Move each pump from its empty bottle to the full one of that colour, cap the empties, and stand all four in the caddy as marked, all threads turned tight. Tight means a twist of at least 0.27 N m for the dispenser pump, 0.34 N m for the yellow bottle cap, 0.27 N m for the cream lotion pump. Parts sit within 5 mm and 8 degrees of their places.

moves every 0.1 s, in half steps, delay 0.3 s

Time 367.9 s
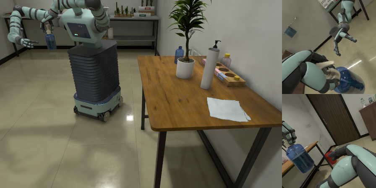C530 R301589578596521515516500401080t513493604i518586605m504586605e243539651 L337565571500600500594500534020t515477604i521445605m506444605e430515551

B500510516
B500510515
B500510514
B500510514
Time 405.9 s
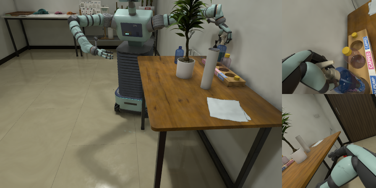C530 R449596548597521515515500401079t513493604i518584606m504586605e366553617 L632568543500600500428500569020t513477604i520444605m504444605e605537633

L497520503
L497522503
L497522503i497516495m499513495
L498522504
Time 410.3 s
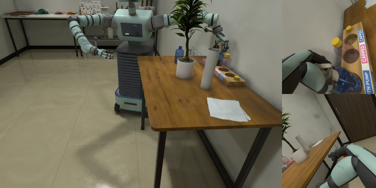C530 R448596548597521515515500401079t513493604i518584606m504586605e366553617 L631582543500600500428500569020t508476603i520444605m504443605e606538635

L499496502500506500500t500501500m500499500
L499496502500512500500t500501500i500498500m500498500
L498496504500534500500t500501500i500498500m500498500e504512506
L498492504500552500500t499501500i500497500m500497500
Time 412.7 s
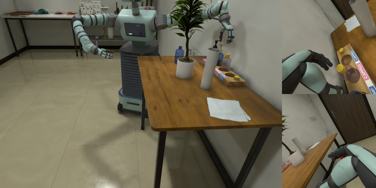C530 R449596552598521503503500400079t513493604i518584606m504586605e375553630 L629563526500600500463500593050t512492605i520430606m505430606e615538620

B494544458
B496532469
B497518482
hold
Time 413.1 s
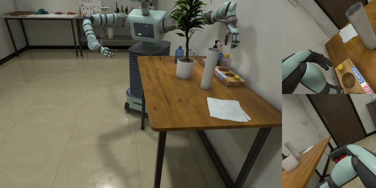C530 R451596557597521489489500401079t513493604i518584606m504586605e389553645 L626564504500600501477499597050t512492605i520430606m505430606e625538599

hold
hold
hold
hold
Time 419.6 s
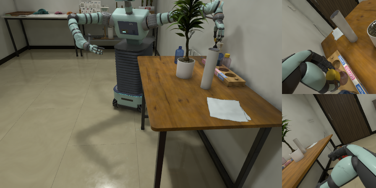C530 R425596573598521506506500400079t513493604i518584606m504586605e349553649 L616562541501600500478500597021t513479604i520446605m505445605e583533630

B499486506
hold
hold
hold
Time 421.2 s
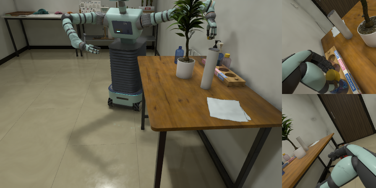C530 R420596575597521510510500401079t513493604i518584606m504586605e341553648 L611563550500600500474500597021t511479604i520446605m505445605e575533638

L479496493500504500500 B503501507
L478496490 B503500508
L475494491498504499500 B503500510
L472494490498504499500 B503501511
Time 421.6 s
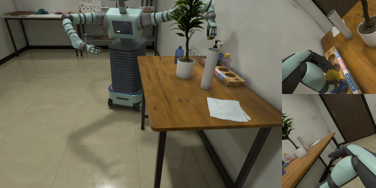C530 R423596572597521512512500401079t513493604i518584606m504586605e342553644 L611563550500600500474500597021t511479604i520446605m505445605e576533639

L473496488499504502500 B504501511
L469498486499506502500 B504501512
L465496485500506500500t503478493 B504501514
L465494485500506500500 B505501514
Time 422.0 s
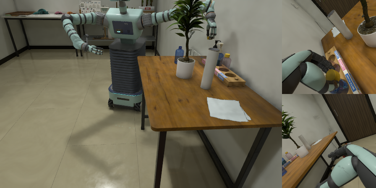C530 R428596570597521515515500401079t513493604i518584606m504586605e345553639 L611563551500600499474501596021t511479604i520446605m505445605e578533640

L462494483500506500500 B505501515
L461496480500506500500 B505502516
L459496479500508500500 B506502517
L457496479500508500500 B506501518
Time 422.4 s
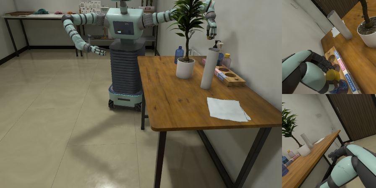C530 R434596566596521519520500402079t513493604i518584606m504586605e348553631 L611562551500600500474500597021t512479604i520446605m505445605e581533641

L455496478500508500500 B506501518
L453494479500508500500 B507501519
L451496478500508500500 B507502520
L450498475499508502500 B507502520
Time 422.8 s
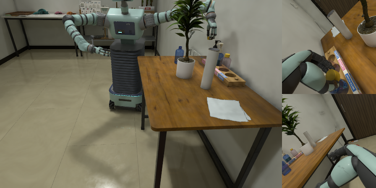C530 R443596562595521524525500403079t513493604i518584606m504586605e353553623 L611563550501600500474500597021t512479604i520446605m505445605e584532642

L450496475499508502500 B507502521
L446494474500508500500 B507502522
L446494474498508499500t504478492 B507501522
L444496473498510499500e486490476 B507501522
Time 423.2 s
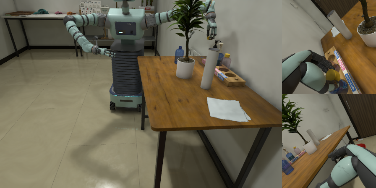C530 R453596558593521530531500405079t513493604i518584606m504586605e360553613 L611563551500600500474500597021t512479604i520446605m505445605e587532644

L444496473500510500500 B508502522
L445494471500510500500 B508502523
L445498471500508500500 B508502524
L441496471499510502500 B508502524
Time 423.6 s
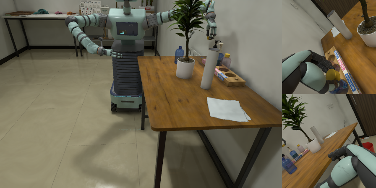C530 R464596555591521537538500407079t513493604i518584606m504586605e367552602 L611562551501600500474501597021t513479604i520445605m505445605e590530645

L441496471499510502500 B508502524
L441496471500510500500 B508502524
L441496471500510500500 B508502524
L441496469500510500500 B508502524
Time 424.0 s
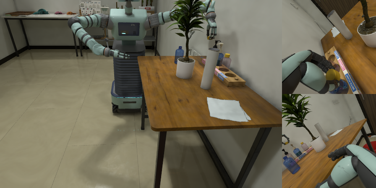C530 R477596551588521544544500410079t513493604i518584606m504586605e377553592 L611563551500600500474500597021t513478604i520445605m505445605e593529646

L441496469500510500500 B508502524
L441496471498510499500 B508502525
L441496471498510499500e482490466 B508502525
L441496469499510502500 B508502524
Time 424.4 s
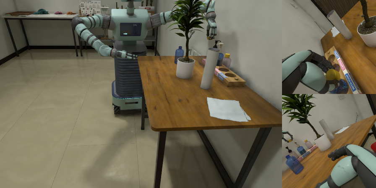C530 R489596549584521550551500414079t513493604i518584606m504586605e387553582 L611563551500600500474500597021t513478604i520445605m505445605e596528646

L441494469499508502500 B508502524
L441496471500508500500 B508501524
L442496472500510500500 B508501524
L443496470500510500500 B508502523
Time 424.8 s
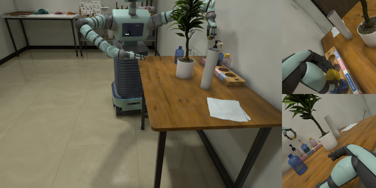C530 R502596548580521556558500418079t513493604i518584606m504586605e397553573 L612562551500600500474500596021t513478604i520445605m505445605e599527647

L445498471500510500500 B508502522
L446498474500510500500t502478493 B508502522
L446496474498508499500 B507502522
L448496475498508499500 B507502522
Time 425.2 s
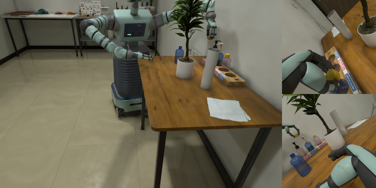C530 R515596548576521562563500423079t513493604i518584606m504586605e408553565 L611563551500600500474500597021t513478604i520445605m505445605e601526647

L450494475500508500500 B507502521
L450496474499508502500e481496465 B507501521
L452498474499508502500 B507501520
L453496477500508500500 B507502519
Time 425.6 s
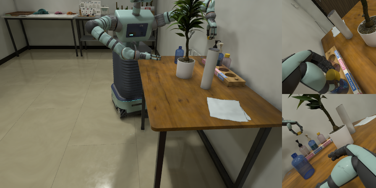C530 R526596548571521567568500427079t513493604i518584606m504586605e419552558 L612562551501600500474500596021t513479604i520445605m505445605e603525648

L455496478500508500500 B506502518
L458496481500508500500 B505501518
L458496481498506499500 B506501517
L459496479498506499500 B506501516
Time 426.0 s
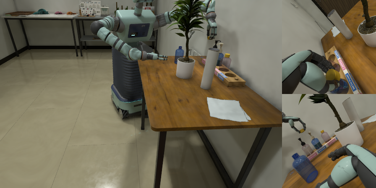C530 R537596549567521571573500431079t513493604i518584606m504586605e429553553 L612563551500600500474500597021t513479604i520445605m505445605e604524648

L463498479500506500500 B505501515
L465498485500506500500 B505501515
L466494487500506500500 B505501514
L469496486500506500500 B504501513
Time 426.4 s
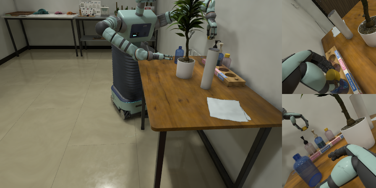C530 R545596551563521574576500435079t513493604i518584606m504586605e437553549 L612563551501600500474500596021t513479604i520445605m505445605e605524648

L472498485e486500478 B503501512
L473496488499504502500e486498478 B503501510
L475494491 B504501509
L480498491500504500500 B503501509
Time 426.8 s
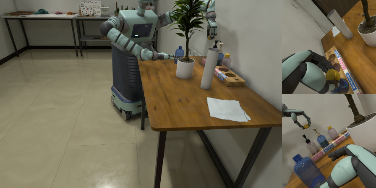C530 R552596552560521577579500438079t513493604i518584606m504586605e444553546 L612563551501600500473500596021t513479604i520445605m505445605e605523648

L483498490t501478493 B502500508
L483496494498502499500 B502500507
L485494495498502499500 B502501506
L488498497500502500500 B502501504
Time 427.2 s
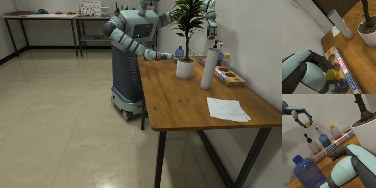C530 R557596554558521579580500440079t513493604i518584606m504586605e449553544 L612563551500600500473500596021t512479604i520445605m505445605e605523648

L492498499 B502500503
L494496499500502500500 B501500502
L494496499 B500500501
hold
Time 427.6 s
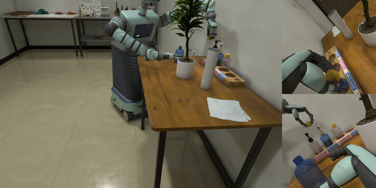C530 R559596554557521579581500442079t513493604i518584606m504586605e452553543 L612563551500600500473500596021t512479604i520446605m505445605e606523648

hold
hold
hold
R509496510500496500500 L477502512500482500500
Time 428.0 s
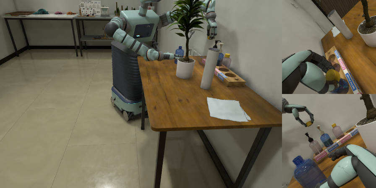C530 R559596554557521580581500442079t513493604i518584606m504586605e452553543 L612562551500600500474500596021t511479604i520446605m505445605e606523648

R518496519500494500500 L455506522500462500500
R518496519498494499500 L444508528500452500500
R514496517498494499500 L434510530500446500500
R509498510 L432512531502442501500
L432512531502440501500
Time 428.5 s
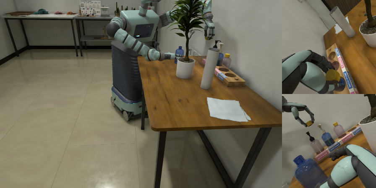C530 R562596557554521581583500444079t513493604i518584606m504586605e456553543 L606564554500600499456501590021t511479604i520446605m505445605e603517650

L432512529500440500500e430456465
L432510529500442500500e432466461
L436510531502444501500t504478493e442484459
L441510529502446501500e448494459
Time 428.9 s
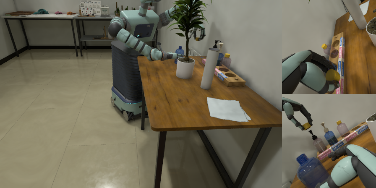C530 R563596558553521582584500446079t513493604i518584606m504586605e457553543 L591567560500600499422500562021t511479604i520446605m505445605e591506646

L447510525502454501500e454502462
L453508521502462501500e455500469
L464512517502472501500
L475510513502482501500
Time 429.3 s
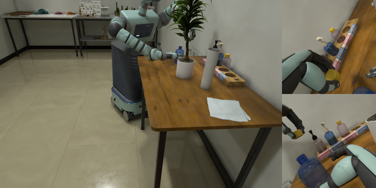C530 R563596558553521582584500446079t513493604i518584606m504586605e457553543 L578570566501600499403501525021t512479604i520446605m505445605e579502639

L485506509502490501500
hold
L501498503
hold
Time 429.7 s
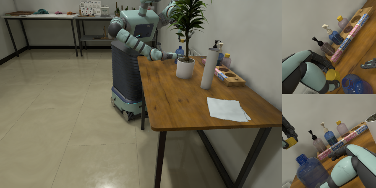C530 R563596558553521582584500446079t513493604i518584606m504586605e457553543 L571573569501600500400501506021t513479604i520446605m505445605e573501636

hold
hold
L501498503
L502498505
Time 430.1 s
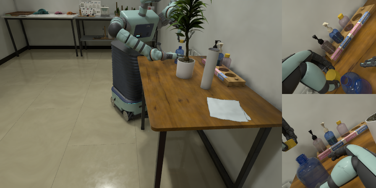C530 R563596558553521582584500446079t513493604i518584606m504586605e457553543 L571573569500600500400500505021t513479604i520446605m505445605e573501636

L502498505
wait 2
R506496520
R515494540
R520496544
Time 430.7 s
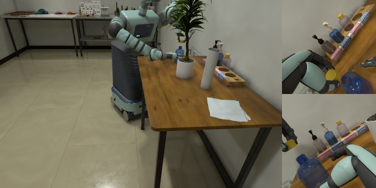C530 R563596558553521582584500446079t513493604i518584606m504586605e457553543 L571574570500600500400500505021t513479604i520446605m505445605e573501636

R523496541
R520498538
R518496532t500504500i500500499m500497500
R515496526t500506500i500498499m500495500
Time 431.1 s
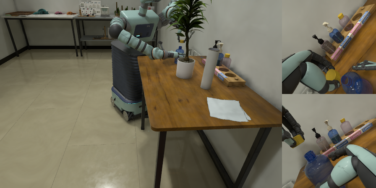C530 R568596566553521582584500446079t513493604i518584606m504586605e459556543 L571574570500600500400500505021t513479604i520446605m505445605e573501636

R510496522t500506500i500499499m500495500
R505496513t500505500i500501499m500495500
Rt499506500m500495500
Rt499506500i500503498m500495500
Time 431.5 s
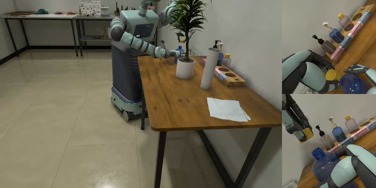C530 R571596572553521582584500446069t513498604i517580607m504581605e461559544 L571574570500600500400500505021t513479604i520446605m505445605e573501636

Rt500506500i500508498m500495500
Rt500500501m500495500
Rt500499500m500495500
Rm500495500
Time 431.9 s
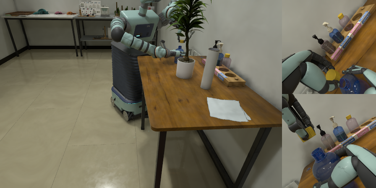C530 R571596572553521582584500446061t513505604i517581607m504575605e461560544 L571574570500600500400500505021t513479604i520446605m505445605e573501636

Rt500498500m500495500
Rt500498500m500495500
Rm500495500
Rt500508500i500495501m500498499
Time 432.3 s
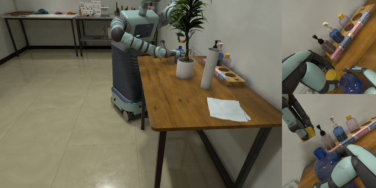C530 R571596572553521582584500446062t513503605i518587605m504569605e461560544 L571574570500600500400500505021t513479604i520446605m505445605e573501636

Rt502531497i500480504m500492498
Rt504548487i499467502m500485496
Rt504547483i499467499m500479494
R501502503m500479493 Lt502477493
R501506503i500474498
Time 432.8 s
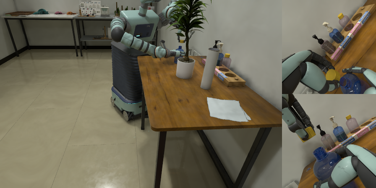C530 R571596572553521582584500446051t513510605i518578607m504569605e461560544 L571574570500600500400500505021t513479604i520446605m505445605e573501636

R498508504i500476498
R498512504t503546483i499477499
hold
hold
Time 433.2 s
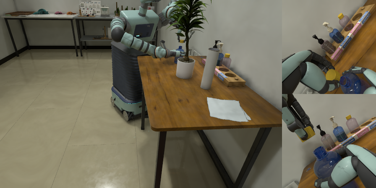C530 R571596572553521582584499446047t514510604i518572608m504567605e461560544 L571573570500600500400500505021t512479604i520446605m505445605e573501636

L498506499
Rt503546483i498472498m500482495 L495514498
L495516498
L496516498
